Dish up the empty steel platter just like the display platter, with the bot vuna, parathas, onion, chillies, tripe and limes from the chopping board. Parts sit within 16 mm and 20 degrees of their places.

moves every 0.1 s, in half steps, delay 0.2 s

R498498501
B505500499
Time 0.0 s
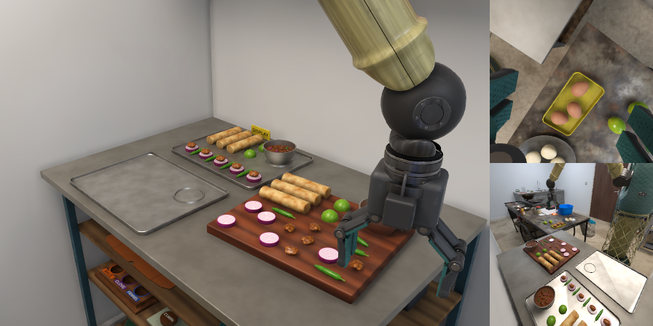C526 R552598371500600500588500453112e475448376

B516500496
B530500491
B542500488
B549499487
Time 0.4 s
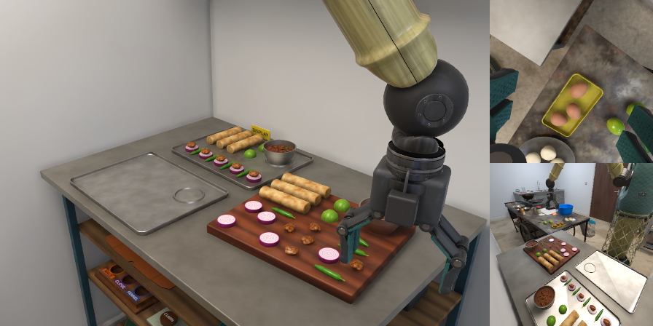C526 R554597373500600501588500452112e477448378

B549499486
B544500489
B534500493
B519500494
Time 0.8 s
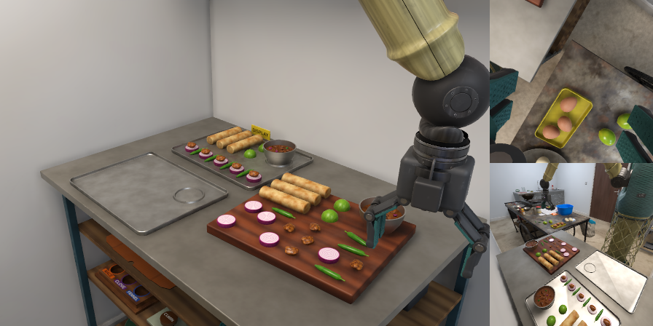C526 R566598383500600500586500449112e487448389

hold
hold
hold
hold
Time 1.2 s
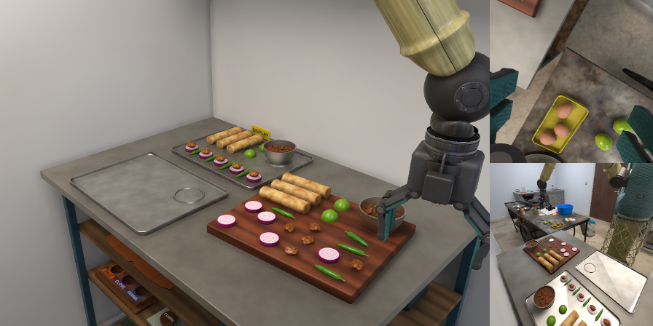C526 R569598385500600500585500448112e492448394

hold
hold
hold
hold
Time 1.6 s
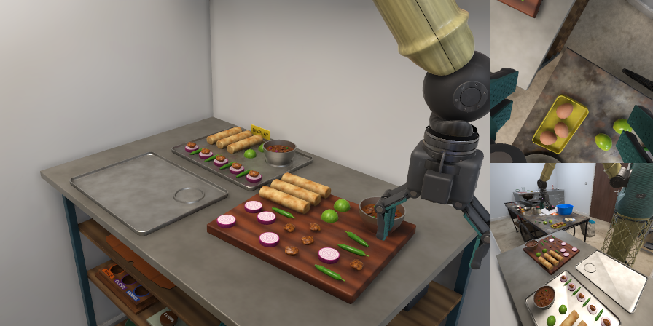C526 R569598386500600500585500448112e492448394

hold
hold
R502500518500506500500
R505498540500514500500
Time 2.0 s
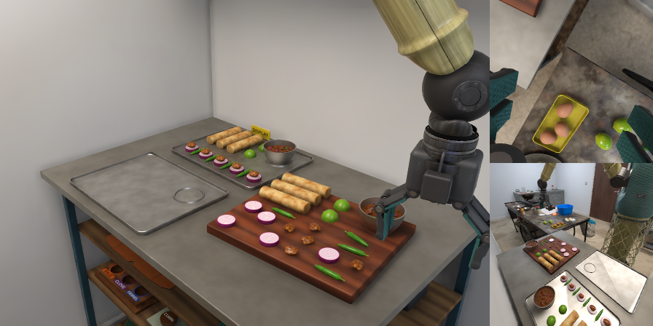C526 R569598385500600500585500448112e492448394

R507498563497526499500
R509500582497536499500
R511502595500542500500
R514502603502546499500
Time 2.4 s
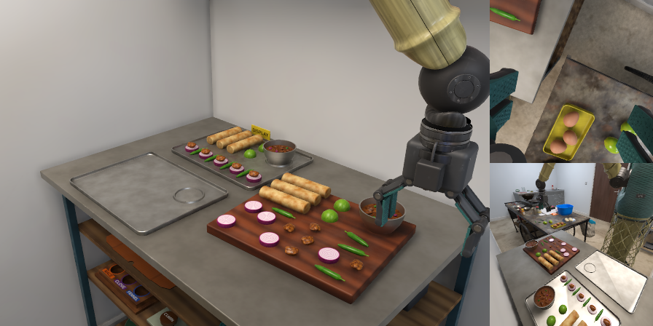C526 R571598395500600500576500435112e491450402

R514506603502546499500e483540599
R514512605500544500500e481546599
R515514607499544498500e481548589
R515514607501544497500e481550582
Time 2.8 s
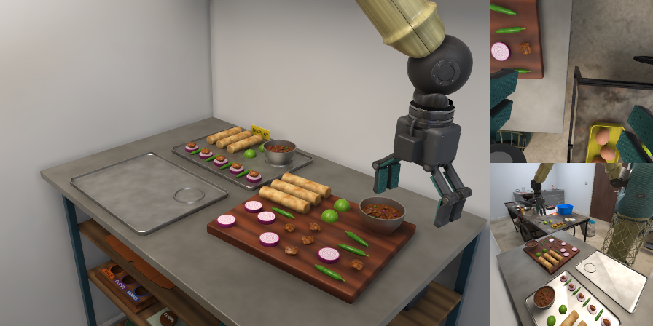C526 R574600418500600500550500413112e488457423

R514518603502544499500
R515522600502546499500
R515530600499546498500
R514536599499544498500
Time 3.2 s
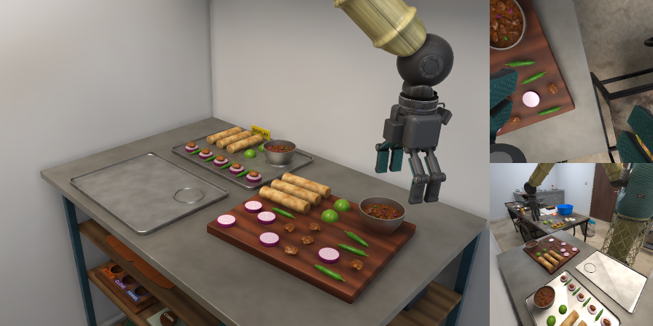C526 R577604441500600500517500401112e484469443

R514544597502544499500
R514550590502546499500e493584549
R513560582501546497500e494588544
R511570576501544497500e499590534
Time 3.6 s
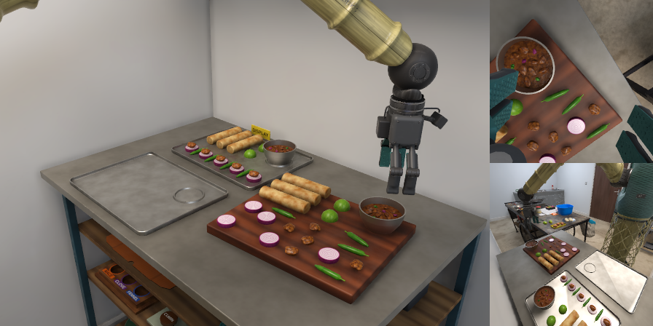C526 R581613463499600499482499402112e482485456

R510572560501542497500e503584522
R508570544501538497500e508576512
R505558526502526499500e506558504
R503542514502516499500e507544502
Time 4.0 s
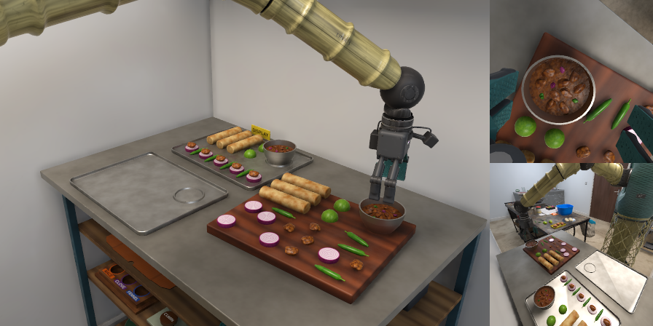C526 R583628479500600499451499413112e481506465

R502520506
hold
hold
hold
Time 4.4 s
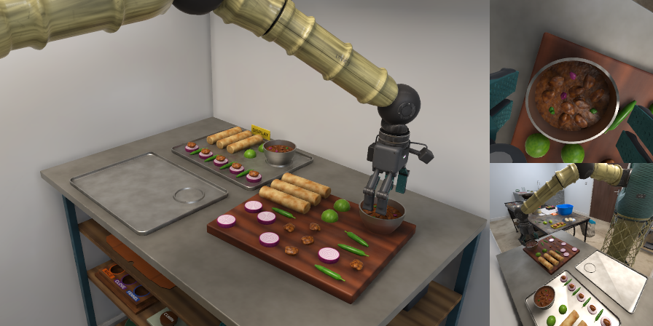C526 R583637482499600499442499419112e482516466

hold
hold
R499512498
R497526499
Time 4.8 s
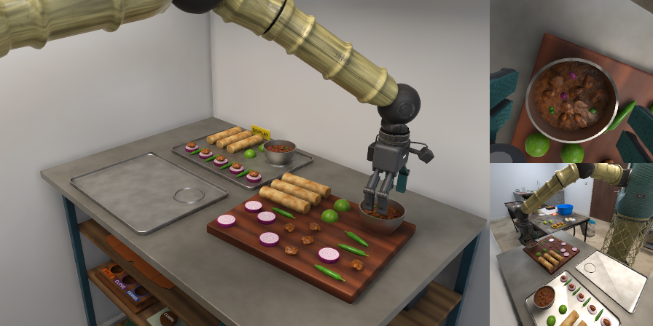C526 R584636482500600500442499419112e482516465

R497534499502500499500
R498534501
R498528501
R498518501499500498485
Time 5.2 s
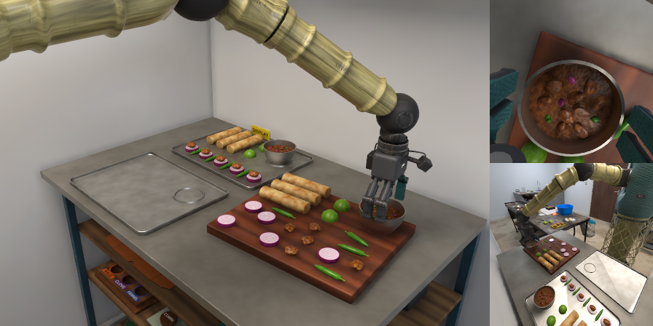C526 R583642482500600500442500419112e483519465

R498506501
R498500501
hold
R500496500
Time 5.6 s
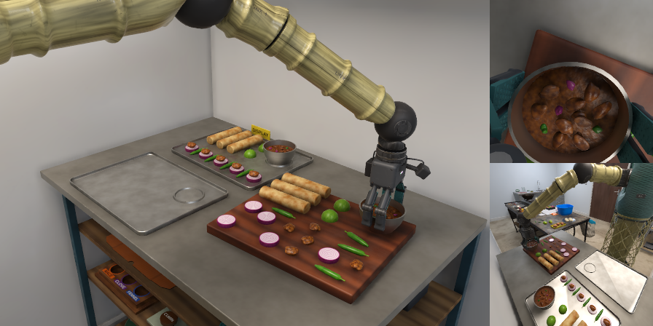C526 R583646482500600500442500419103e484522465

R498480501500500500492
R492462503500498500500
R475450508500490500500e478454516
R456450515500480500500e464444525
R437458526500466500500e453438531
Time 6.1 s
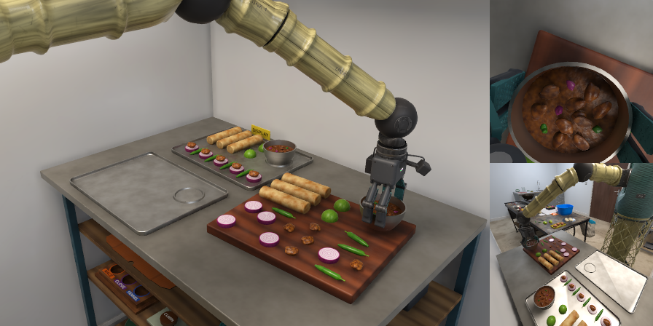C526 R583642482500600500442500418103e483519465

R420470533498452501500e451440531
R410484535498442501500
R410492535498436501500
R410496535499436503500
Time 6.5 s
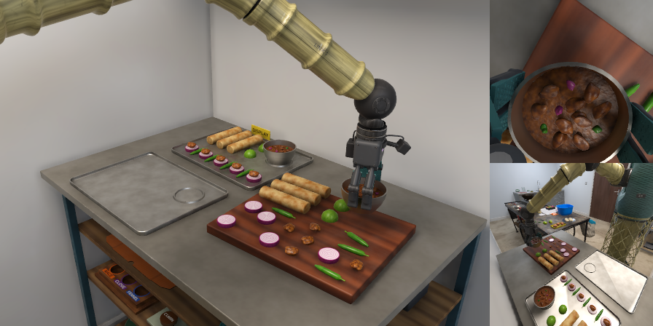C526 R570634487501600501465501406103e474505471

R411496536499436503500
R411496536500434500500e458456514
R409498537500434500500e460458512
R408498535498436501500
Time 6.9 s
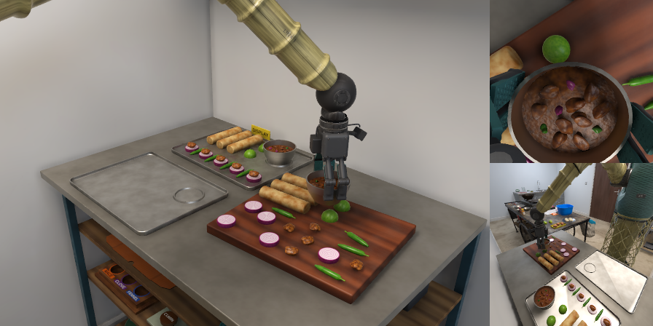C526 R551633495500600500513500401103e465493474

R411496536499436503500
R412498534499434503500
R412498534500434500500
R410498535500436500500e470470504
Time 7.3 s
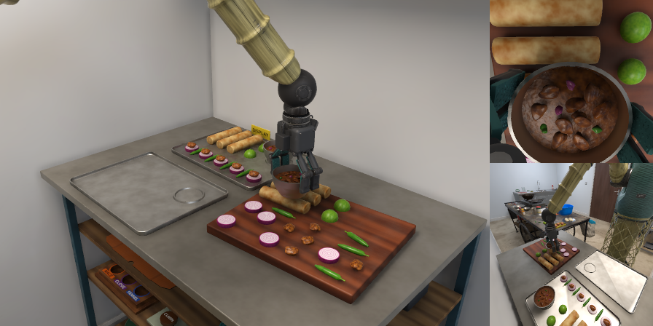C526 R531633503501600500560500420103e457484476

R408498535499436503500e468476506
R411498536499436503500
R411498536501436502500
R410498535501436502500
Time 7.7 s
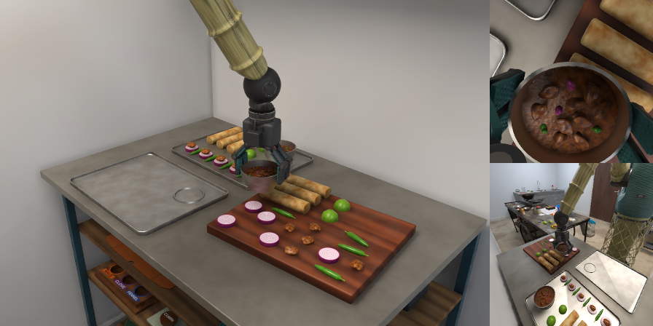C526 R511633510501600500591499459103e450477477

R413496536500436500500
R410500535500434500500
R411504536500434500500e472492510
R414512533501436502500e471500514
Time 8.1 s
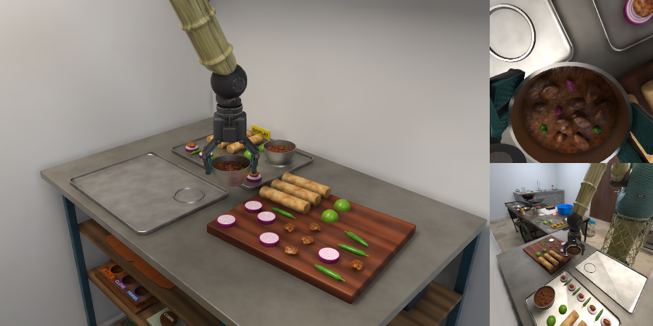C526 R491633518501600500600499508103e444473478

R418520532499438503500e477510514
R431532527500446500500
R450540521500456500500
R472540511501470502500
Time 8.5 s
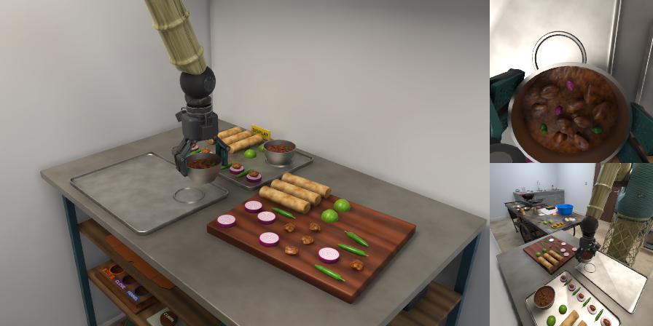C526 R472636526500600500583500556103e438473481

R489534504501482502500
R497518499
hold
hold
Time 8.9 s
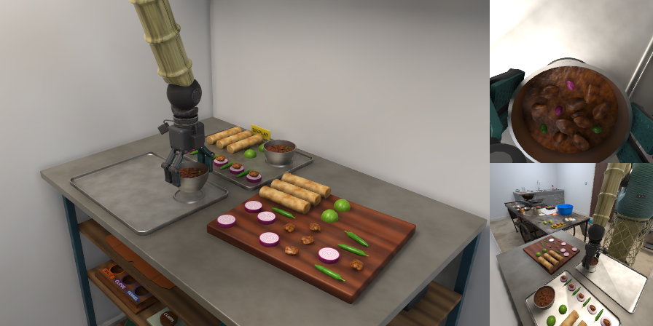C526 R465645529500600500566500575103e439479483

hold
hold
R497506499
R494514496499498498500
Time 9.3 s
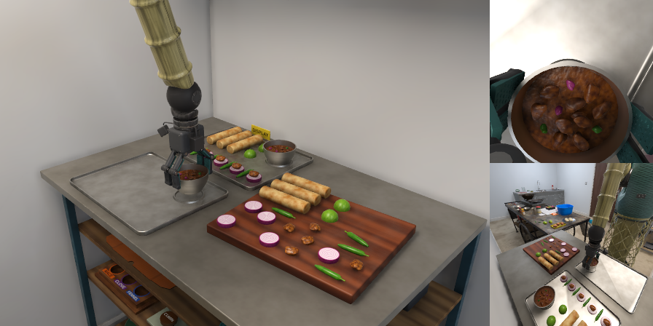C526 R465646529500600500566500575103e439480484

R495518497
R497518499
R499516498
R499512498500500500510
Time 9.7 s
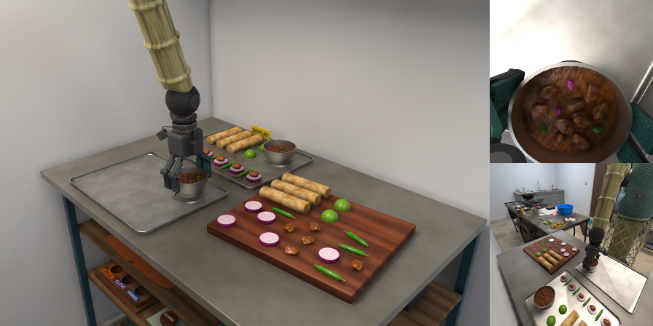C526 R464649528500600500566500576103e438482485

R500504500
hold
hold
R500496500
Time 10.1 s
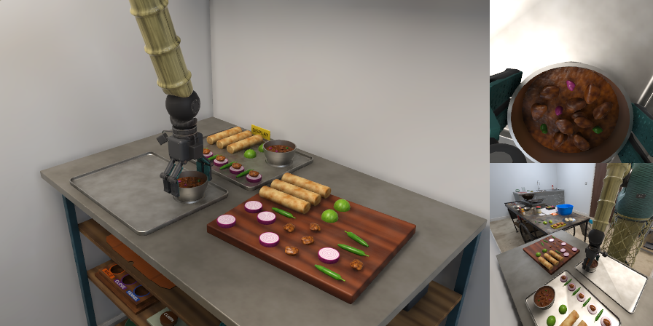C526 R464651528500600499566500576112e439484485

R500478500
R502460499
R521448499
R546446499500500500480
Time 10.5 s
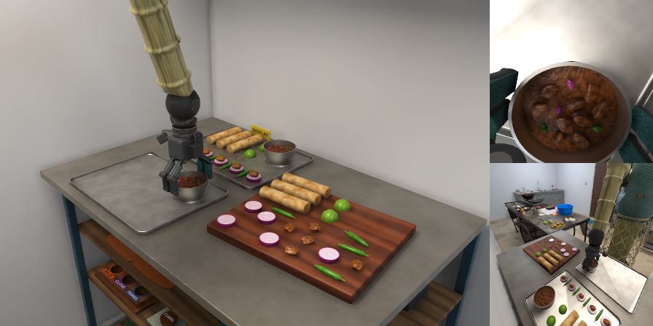C526 R464650528500600500566500576112e439482485

R578458499
R599476498501500502461e554498473
R608488500e562516477
R608494500500500500477
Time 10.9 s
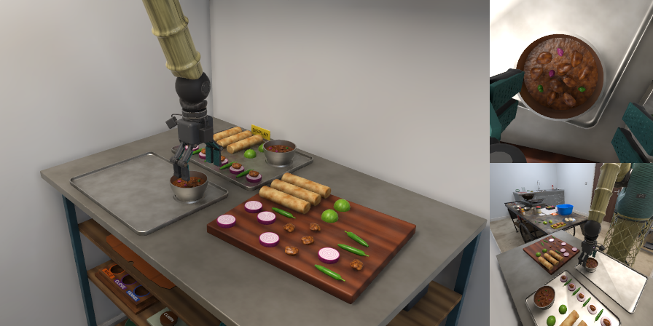C526 R474639528501600500565500576094e443475479

R609498499
R607500498499498498500
R608500500
R608500500
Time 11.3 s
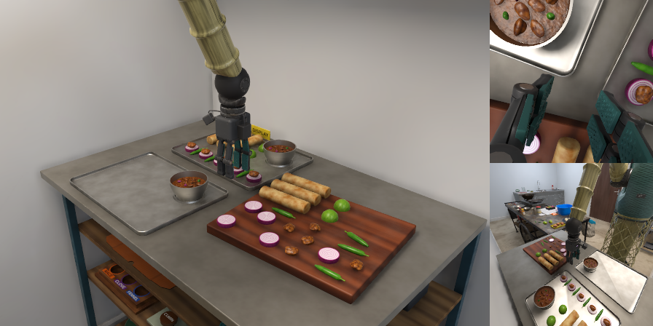C526 R498637528500600500565500576051e457480474

R608500500
R607500498
R599500498e544546481
R587502500502498499500e537546485
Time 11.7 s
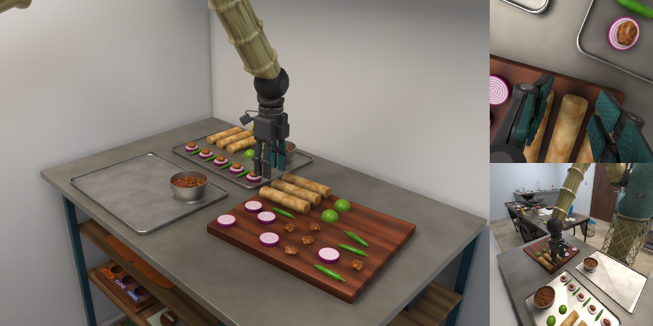C526 R522637528500600499565500576051e470489469

R566504501
R546504499
R521504499
hold
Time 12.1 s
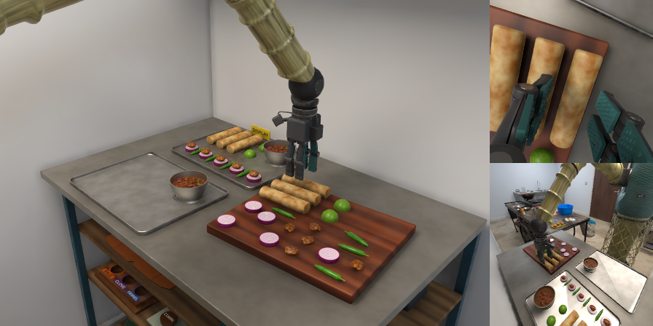C526 R542638527500600500564500577051e479499464

R498498501
hold
hold
hold
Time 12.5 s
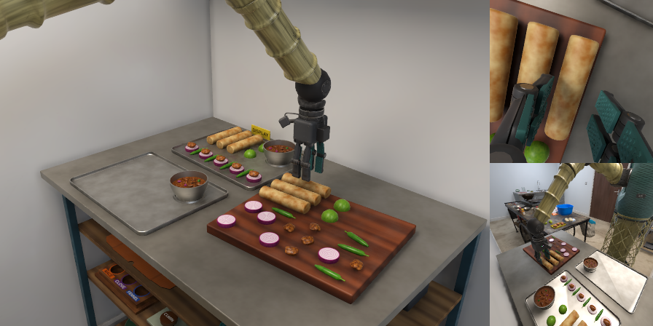C526 R545638527500600500564500577051e481501464

R497512503500500500493
R495526504
R496536501
R498538501
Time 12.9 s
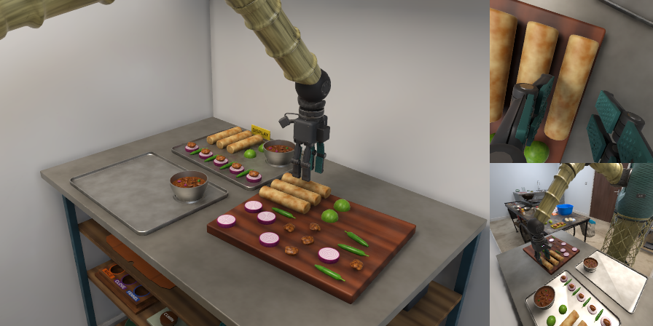C526 R545639528500600500564500577049e481502464

R497530499
R497520499500500500491
R500506500
hold
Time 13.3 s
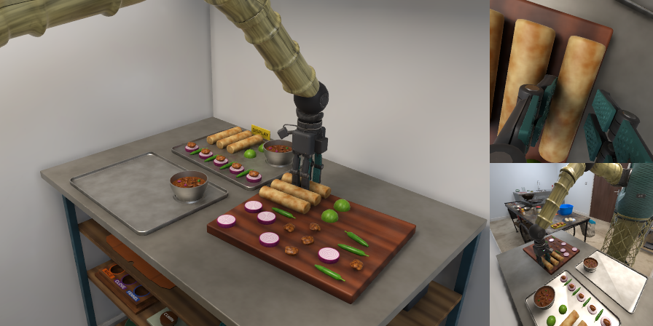C526 R544647528500600500564500577044e481508465

hold
R500502500500500500497
R498502501500500500496e511500488
R498502501500500500509e528502471
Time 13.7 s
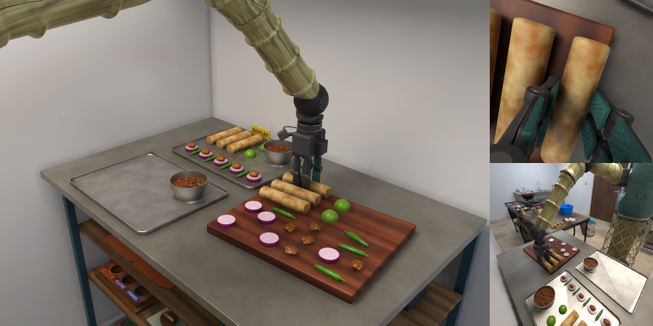C526 R544648528500600500564500577036e481509465

Re535504465
R499504498e535508465
Re536510463
Re534512463
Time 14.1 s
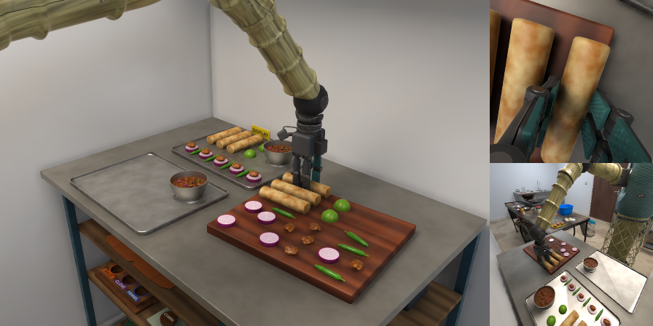C526 R544648528500600500564500577035e486509461

Re532514464
Re534518463
Re533520461
R498502501e531522462
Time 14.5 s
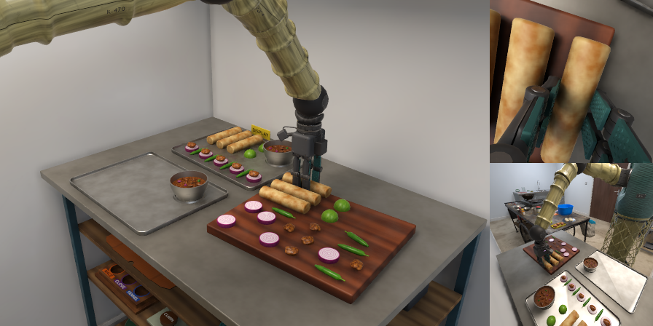C526 R544648528500600500564500577036e493511453

Re531526462
R498502501e531528460
Re529530461
Re529536461
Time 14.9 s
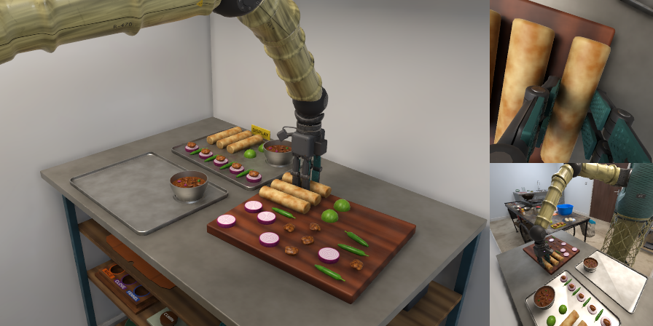C526 R544648528500600500564500577036e499515445

Re525534460
R498494501e519522468
R498474501e512498479
R489456504
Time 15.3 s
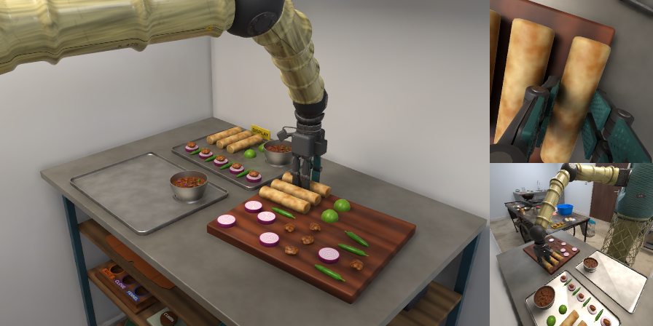C526 R544648528500600500564500577036e505522437

R462448513
R436450524500508500500
R415468531498516501500
R402484535498524501500e475464534
